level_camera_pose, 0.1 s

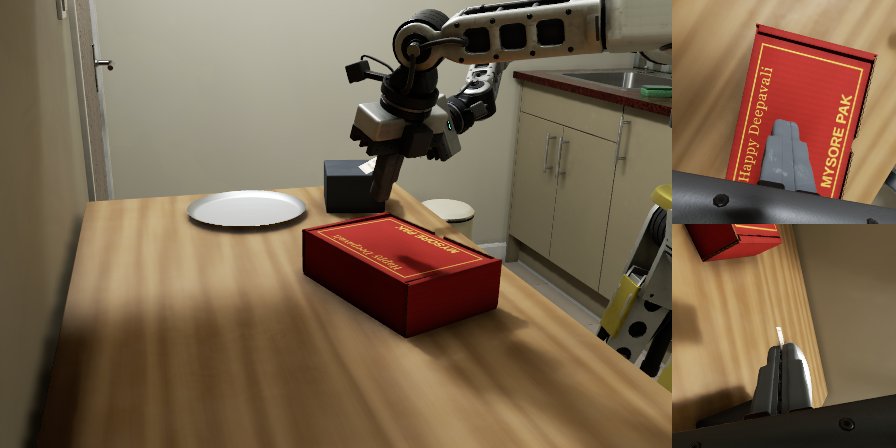R 109 275 1199, -75 34 -56, -35 -93 -9, 0. L 62 256 893, -20 94 28, 83 1 56, 0. Base. Camera 405, 0 32 95, 100 -1 0
R527569550425534444465407491000 L515564473480594528583501556000 B500500500

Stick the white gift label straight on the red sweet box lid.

R525569535428534439465407488000
